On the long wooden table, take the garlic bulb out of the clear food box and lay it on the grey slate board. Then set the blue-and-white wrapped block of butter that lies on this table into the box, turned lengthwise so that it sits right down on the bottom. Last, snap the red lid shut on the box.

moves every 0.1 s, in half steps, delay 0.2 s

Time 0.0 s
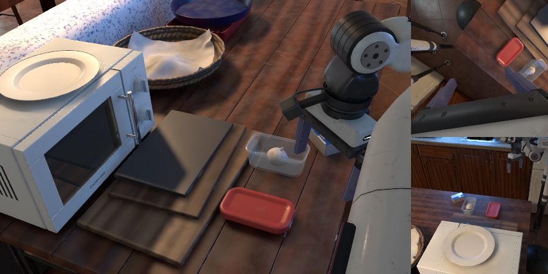C537 R540618383489599504451491587110e634584393

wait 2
R496500505502500501500
R493502512503500503500
R488502521505502507500
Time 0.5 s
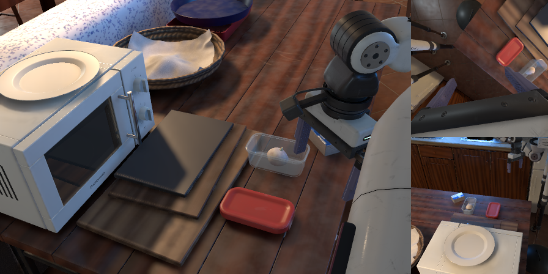C537 R540618383489599504451491587110e634584393

R485502529508502509500
R478502537510502510500
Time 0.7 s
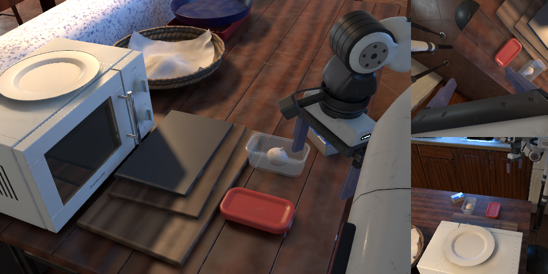C537 R539618385488599505452489587110e634584393

R474502546513502513500
R471500556516504515500
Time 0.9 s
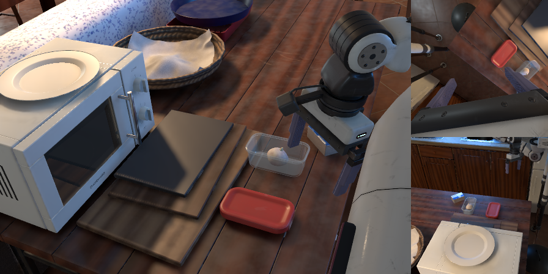C537 R537618388484598509453485587110e634585393

R470498563520504516500
R468498572522504518500
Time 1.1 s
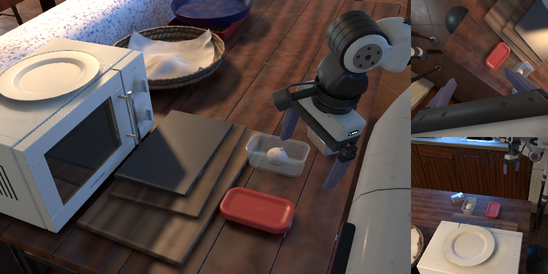C537 R534619393479597513454478586110e634586394

R467496579525502517500
R466492588529502518500e505512504
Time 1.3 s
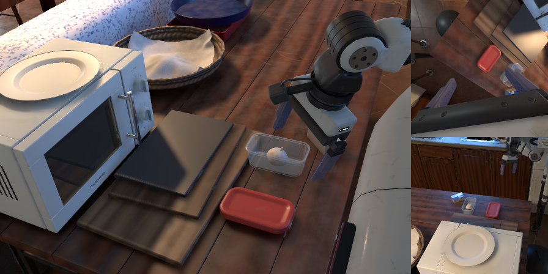C537 R531618400474594521457470585110e634587394

R466488593532502518500e505512504
R470486599533500519500e505516504
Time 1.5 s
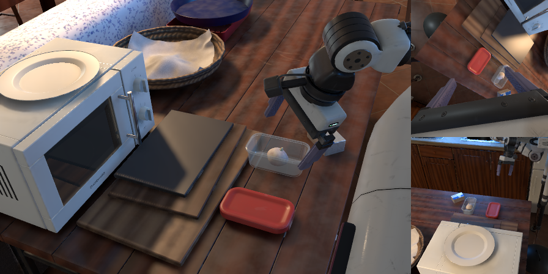C537 R527618409469590529460460582110e634588395

R472482603539498518500
R475476608543498517500
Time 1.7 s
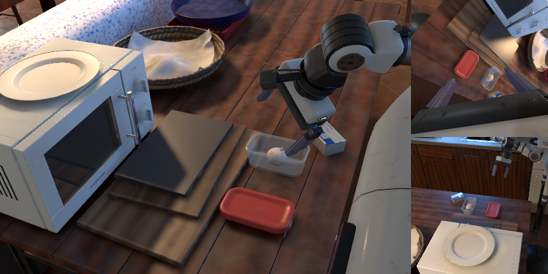C537 R524617419463584539464448577110e634589396

R479472606544498515500
R480470605547496512500e503522505
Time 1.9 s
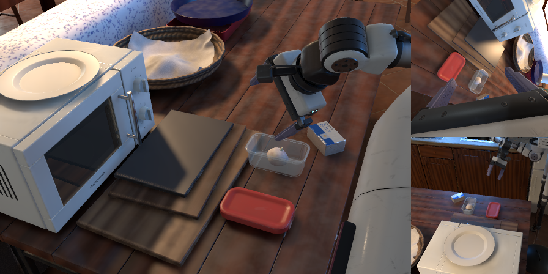C537 R520614433457573553467432566110e634593397

R486468601551494510500e505522504
R487466597555492505500e505520504
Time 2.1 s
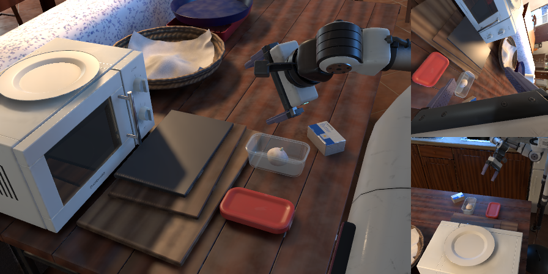C537 R519611441454564561470424557110e634594397

R490464589556490501500e503524505
R490466579558488498500e503528505
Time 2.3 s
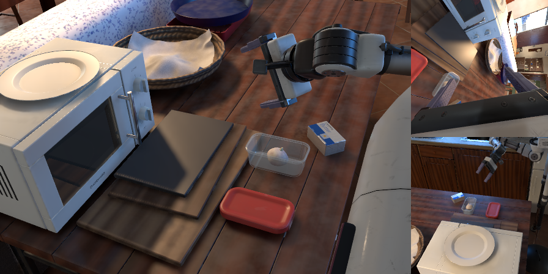C537 R517608452450551570471414542110e635596398

R491470569559486493500e502534507
R489476558560486489500e506532505
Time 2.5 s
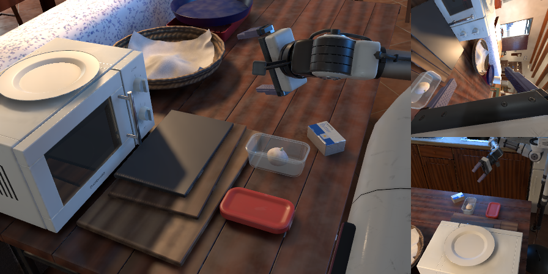C537 R516604461448536577469408523110e635598398

R488484547559484483500e501530506
R485492534562482478500e502528504
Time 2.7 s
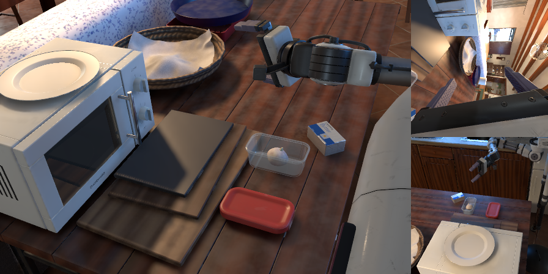C537 R515601468445521581466406501110e635601399

R481502521560480473500e498532506
R469510506562476468500e498530506
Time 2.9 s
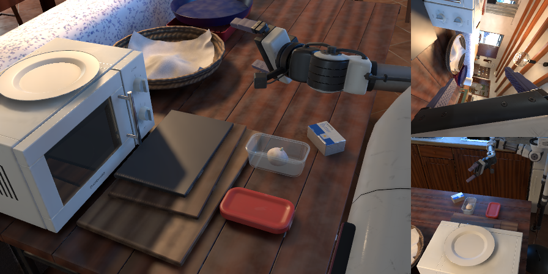C537 R514600473441507580460411479110e635604399

R450516486564468462500e491522508
R429524461567458451500e484512510
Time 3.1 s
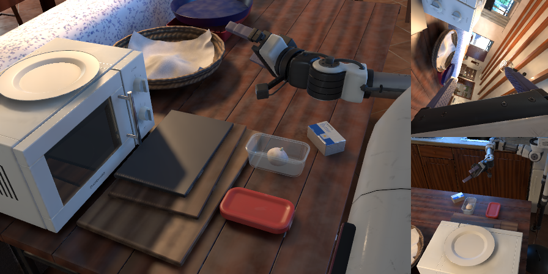C537 R512600475435497576453423457110e635607400

R412532437568448444500e477500512
R414544426567444441500e472488513
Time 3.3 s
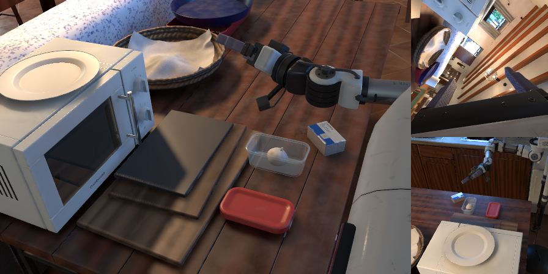C537 R506602472425491566450443435110e635609400

R425558424564446439500
R443578431560448438500
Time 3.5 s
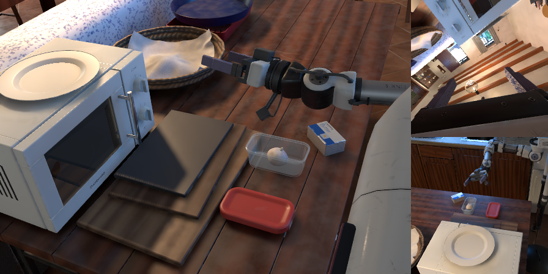C537 R496606465413493548455473415110e632610402

R462590439557450435500
R485602452553452434500e468480511
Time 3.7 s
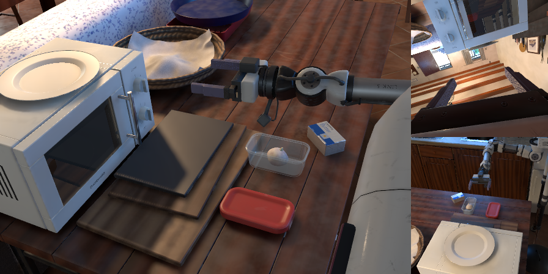C537 R489613457405505531470503405110e629608403

R505606468551456433500e470482509
R522608485548458433500e470488509
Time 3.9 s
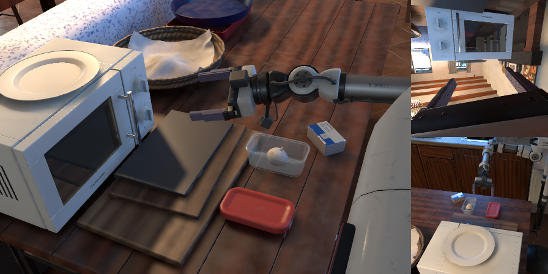C537 R485623452404523516490528404110e625607405

R538602500544462433500e468482508
R552592511540466434500e469480506
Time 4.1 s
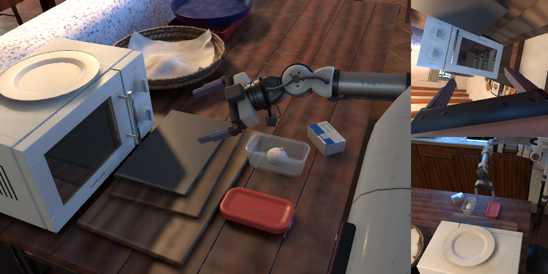C537 R486634449410543508513545412110e622605406

R563582520536470436500e469482506
R570570531533474437500e473486504
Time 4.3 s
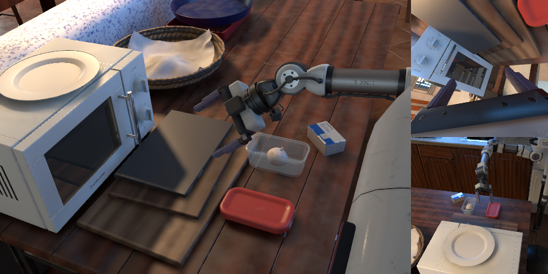C537 R491645449422562505536552423110e619604407

R575554537530478440500e472488506
R578540540526480442500e473486504
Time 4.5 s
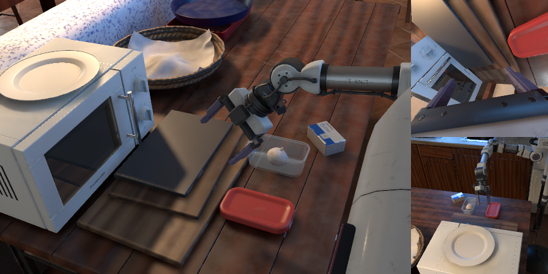C537 R497653452437578507555551434110e616602407

R577528541523484446500e475484503
R574516542520488449500e478488502
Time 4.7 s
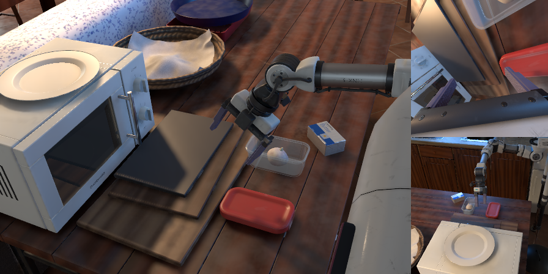C537 R505658456455588512570544444110e613601408

R568506537518490453500e480494502
R562498534515494458500e480492502
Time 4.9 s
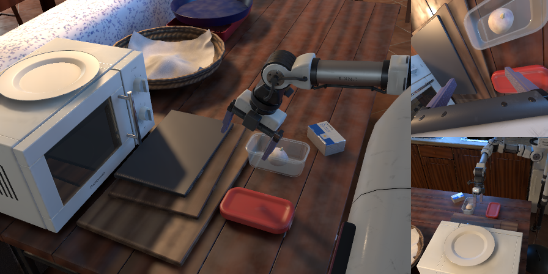C537 R514661461471594517581533452110e611600408

R556494529513496464500e483492502
R550490527511496468500e487492500
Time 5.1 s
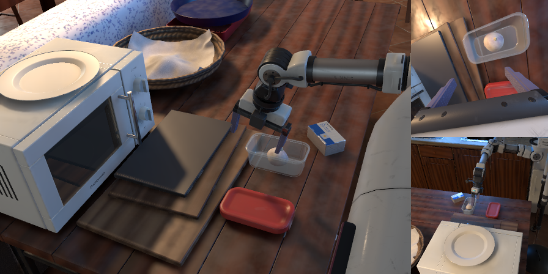C537 R521661464487596523587522456110e609599408

R542490521510496472500e486494502
R535490518508498478500e490492500
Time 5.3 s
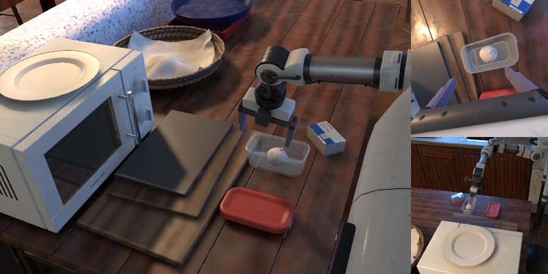C537 R526660468498596527590513458110e607598408

R526490513505500484500e492496501
R518492509504500488500e494498501
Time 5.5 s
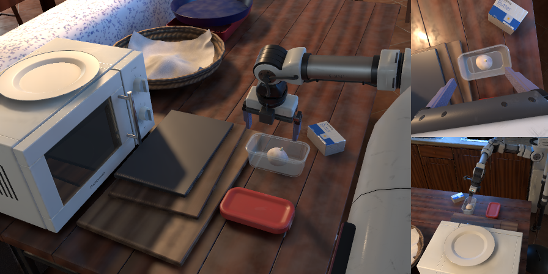C537 R531659470507595530591506460110e606598408

R509496505e496502502
R504498501500500497500
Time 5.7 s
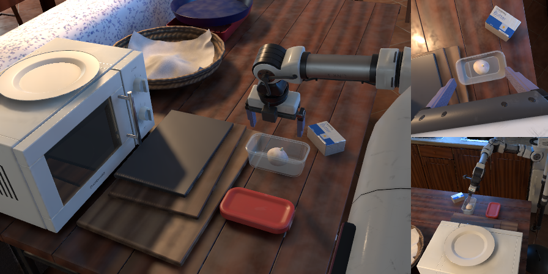C537 R533658471512594532591502459110e605597408

hold
hold
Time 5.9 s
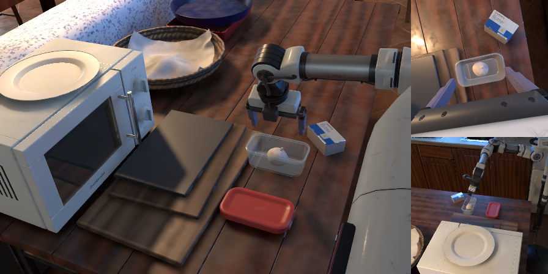C537 R534658471514594532591500460110e605597409

hold
R502518504500500500470
R505538509
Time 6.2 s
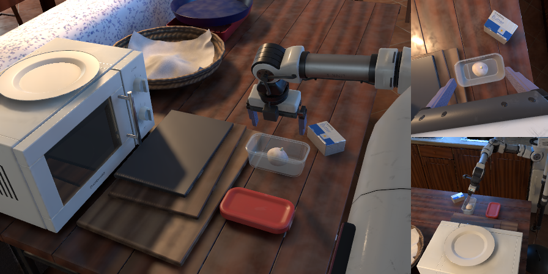C537 R534658471514594532591500460110e605597409

R507556513
R507564513500502500500
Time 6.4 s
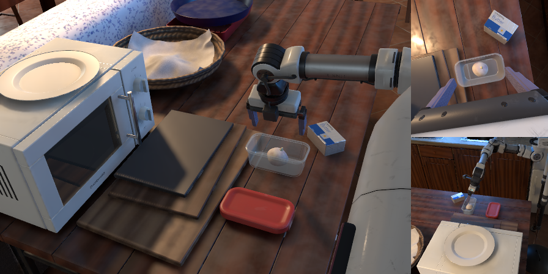C537 R534660472514594532591500460110e605599409

R506568512
R505570507
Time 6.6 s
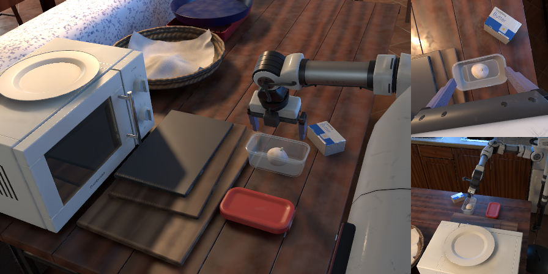C537 R535664473514594532591500459110e605601409

R502564501
R500556500
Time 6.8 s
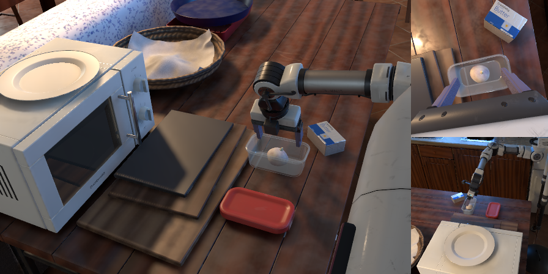C537 R536672475515594532591500459086e604605410

R498544499
R500532500
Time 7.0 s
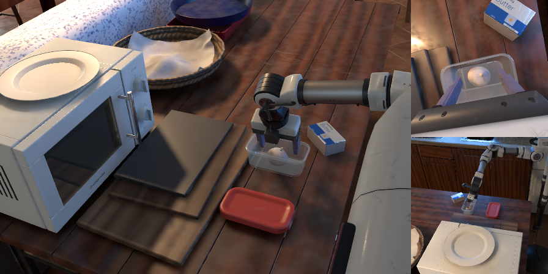C537 R536679475515594532591500459080e604608411

R500516500
R500504500
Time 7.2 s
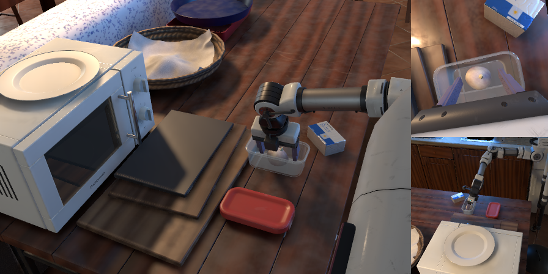C537 R536684475515594532591500459080e604611411

hold
R500500500
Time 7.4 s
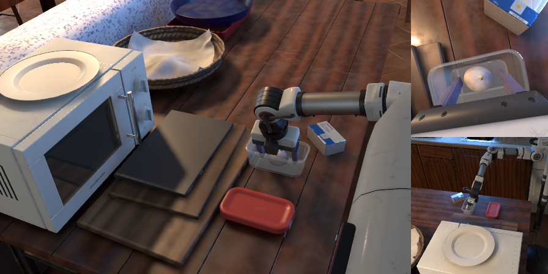C537 R536686475515594532591500459080e604612411

R500500500500500500495
hold
R500500500500500500495
hold
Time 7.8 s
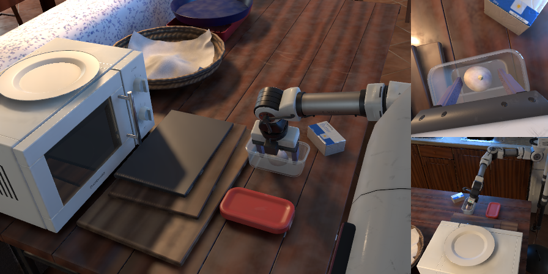C537 R536686475515594532591500459080e604612411

R500500500500500500495
hold
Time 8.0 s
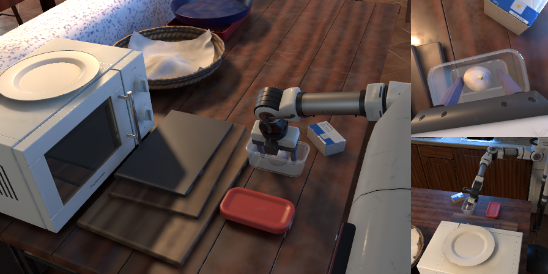C537 R536686475515594532591500459075e604612411

R500500500500500500495
hold
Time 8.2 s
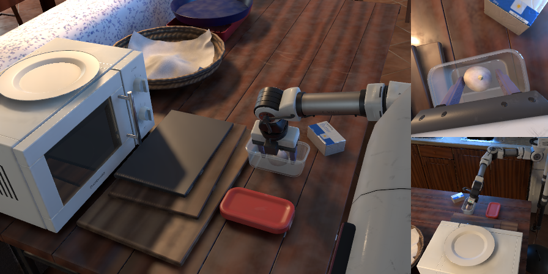C537 R536686475515594532591500459070e604612411

R500500500500500500495
hold
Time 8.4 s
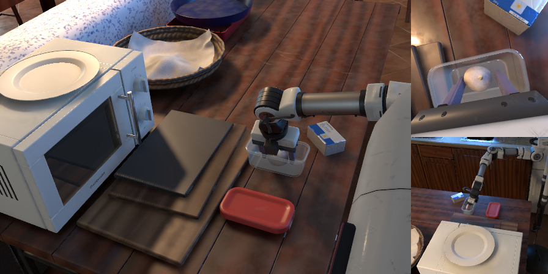C537 R536686475515594532591500459065e604612411

R500500500500500500495
hold
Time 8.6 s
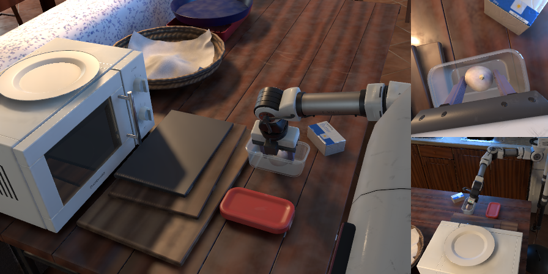C537 R536686475515594532591500459060e604612411

R500500500500500500495
hold
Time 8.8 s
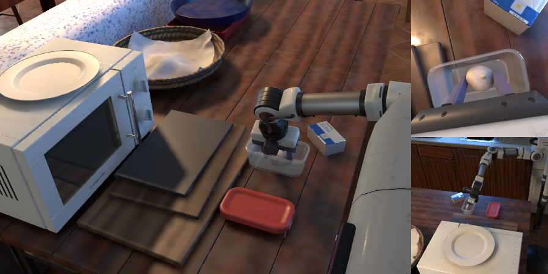C537 R536686475515594532591500459055e604612411

R500500500500500500495
hold
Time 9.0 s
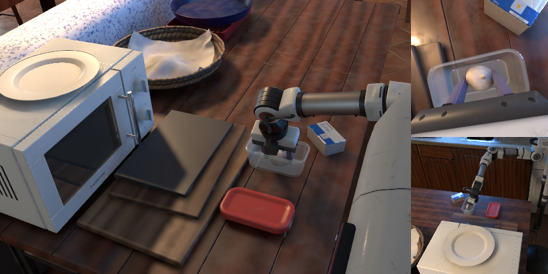C537 R536686475515594532591500459052e604612411

R500500500500500500495
hold
R500500500500500500504
R500496500
R500478500
R500454500
R499426502
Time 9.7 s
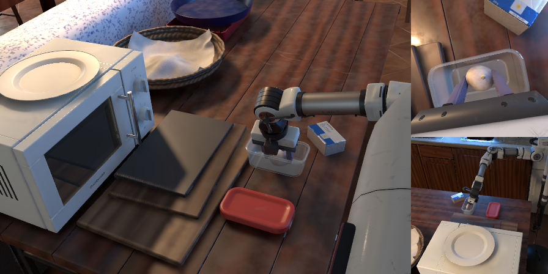C537 R536685475515594532591500459052e604612411

R493410502500498500500
R467410499500492500500
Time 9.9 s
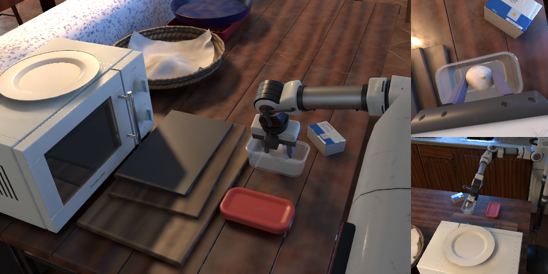C537 R536679475514594532591500459052e604610411

R436426497500486500500
R407454495500480500500
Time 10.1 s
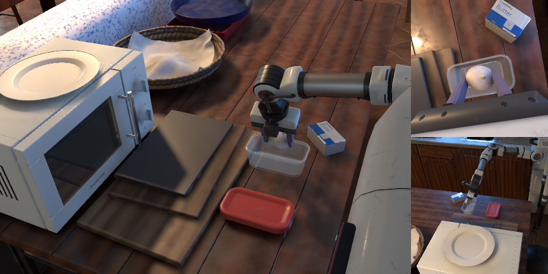C537 R535669475514594532592500460052e604605410

R394478495500476500500
R388494492500474500500
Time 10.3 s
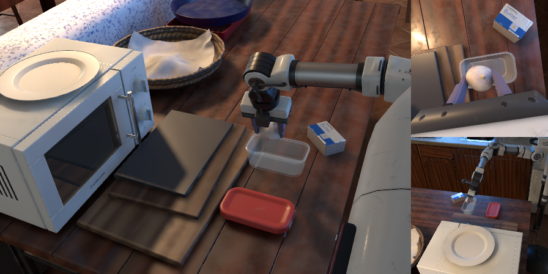C537 R527662474512594533594500465052e600602410

R387500491500474500500
R387502491500472500500
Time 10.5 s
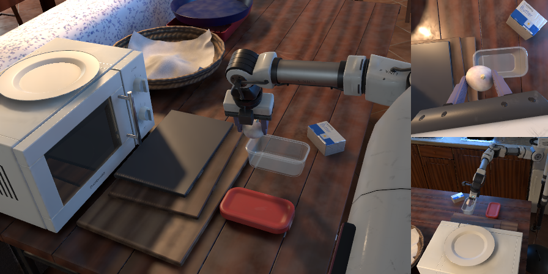C537 R515661474509594534597500474052e592601411

R387502494502472501500
R388508492502474501500
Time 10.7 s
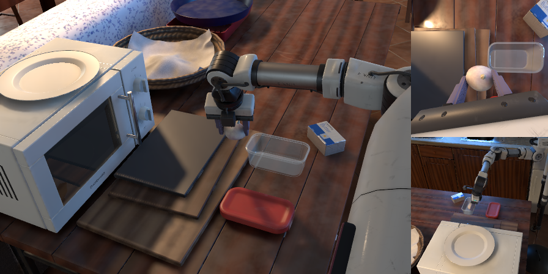C537 R503661472506594534599500484052e582603410

R391520492502474501500
R411542493502476501500
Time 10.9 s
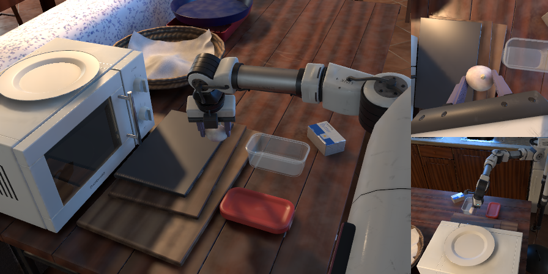C537 R491661472502594534600500494052e572605409

R435562494502482501500
R464560500502490501500
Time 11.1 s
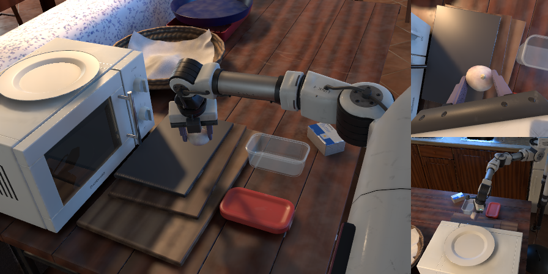C537 R478665470498594534600500505052e558609406

R484550500
R500536500500498500500
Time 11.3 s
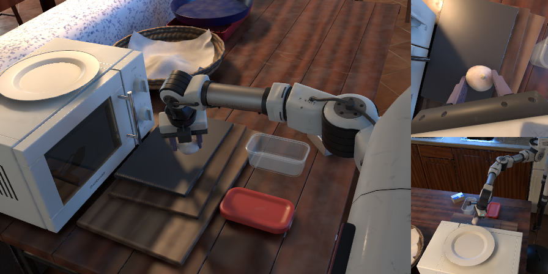C537 R474671470497594535600500509052e556612405

R501528498
hold
